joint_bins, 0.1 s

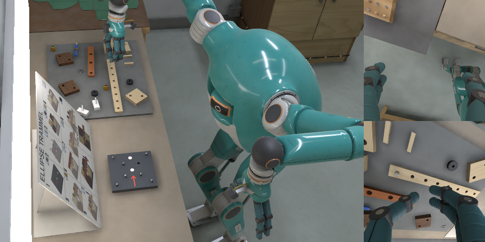R joints 122 124 -93 128 108 -72 -69, 385 -387 93, 17 17 -97, -15 98 15, 16, tips 0 -17 146, 12 16 146, -12 15 146. L joints 68 133 -30 106 -53 95 -78, 353 463 238, 0 0 -100, 0 -100 0, 126, tips 0 75 145, 12 -74 147, -12 -74 147. Torso joints 375. Base. Camera 930 986 1339, -37 -57 -73, -89 46 9

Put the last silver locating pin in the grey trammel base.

125 132 124 123 128 131 117 34 128 128 128 128 128 128 128 128 128 128 128 128 128 128 128 128 255 128 128 128 128 128 128 128 128 128 128 128 128 128
